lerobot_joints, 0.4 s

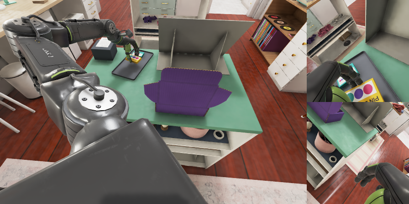R joints 96 57 -84 93 112 -69 -31, 498 -215 913, 0 -1 -100, 41 91 -1, 66, tips 15 6 124, 24 88 126, 6 87 125, -10 40 66, -22 39 60. L joints 70 107 -88 79 109 -37 0, 321 698 786, 9 -15 -99, -85 -53 0, 45, tips 14 -16 124, 23 -75 125, 7 -76 125, -10 -42 56, -22 -41 51. Torso joints 264. Base. Head 58 52. Camera 60 66 1231, 33 52 -79, 85 -53 0
{"right_j1.pos": 96.5, "right_j2.pos": 56.8, "right_j3.pos": -84.0, "right_j4.pos": 93.3, "right_j5.pos": 112.2, "right_j6.pos": -69.2, "right_j7.pos": -30.5, "right_grip.pos": 69, "right_thumb_x.pos": 14.9, "right_thumb_y.pos": 6.2, "right_thumb_z.pos": 124.4, "right_index_x.pos": 23.7, "right_index_y.pos": 87.5, "right_index_z.pos": 125.8, "right_middle_x.pos": 6.2, "right_middle_y.pos": 87.4, "right_middle_z.pos": 125.5, "right_ring_x.pos": -9.7, "right_ring_y.pos": 40.0, "right_ring_z.pos": 66.1, "right_little_x.pos": -21.5, "right_little_y.pos": 38.7, "right_little_z.pos": 59.9, "left_j1.pos": 69.5, "left_j2.pos": 107.3, "left_j3.pos": -87.8, "left_j4.pos": 79.4, "left_j5.pos": 109.4, "left_j6.pos": -37.1, "left_j7.pos": 0.3, "left_grip.pos": 46, "left_thumb_x.pos": 14.3, "left_thumb_y.pos": -15.7, "left_thumb_z.pos": 124.3, "left_index_x.pos": 23.5, "left_index_y.pos": -74.9, "left_index_z.pos": 125.0, "left_middle_x.pos": 6.6, "left_middle_y.pos": -75.8, "left_middle_z.pos": 125.0, "left_ring_x.pos": -10.3, "left_ring_y.pos": -41.9, "left_ring_z.pos": 56.3, "left_little_x.pos": -21.9, "left_little_y.pos": -41.2, "left_little_z.pos": 51.3, "t1.pos": 263.9, "forward.pos": 0.0, "left.pos": 0.0, "turn_left.pos": 0.0, "pan.pos": 58.0, "tilt.pos": 52.1}

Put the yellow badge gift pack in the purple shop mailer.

{"right_j1.pos": 96.6, "right_j2.pos": 56.8, "right_j3.pos": -83.9, "right_j4.pos": 93.3, "right_j5.pos": 112.2, "right_j6.pos": -69.4, "right_j7.pos": -30.4, "right_grip.pos": 69, "right_thumb_x.pos": 15.0, "right_thumb_y.pos": 5.6, "right_thumb_z.pos": 124.3, "right_index_x.pos": 23.7, "right_index_y.pos": 87.5, "right_index_z.pos": 125.8, "right_middle_x.pos": 6.0, "right_middle_y.pos": 87.2, "right_middle_z.pos": 125.2, "right_ring_x.pos": -9.8, "right_ring_y.pos": 40.0, "right_ring_z.pos": 65.9, "right_little_x.pos": -21.1, "right_little_y.pos": 39.2, "right_little_z.pos": 59.5, "left_j1.pos": 74.7, "left_j2.pos": 112.1, "left_j3.pos": -83.2, "left_j4.pos": 88.9, "left_j5.pos": 112.8, "left_j6.pos": -48.1, "left_j7.pos": -11.5, "left_grip.pos": 31, "left_thumb_x.pos": 15.1, "left_thumb_y.pos": -32.9, "left_thumb_z.pos": 121.4, "left_index_x.pos": 22.6, "left_index_y.pos": -65.8, "left_index_z.pos": 123.3, "left_middle_x.pos": 6.1, "left_middle_y.pos": -66.6, "left_middle_z.pos": 123.0, "left_ring_x.pos": -10.0, "left_ring_y.pos": -41.7, "left_ring_z.pos": 56.5, "left_little_x.pos": -21.2, "left_little_y.pos": -40.4, "left_little_z.pos": 52.0, "t1.pos": 262.3, "forward.pos": 0.0, "left.pos": 0.0, "turn_left.pos": 0.0, "pan.pos": 58.0, "tilt.pos": 52.1}
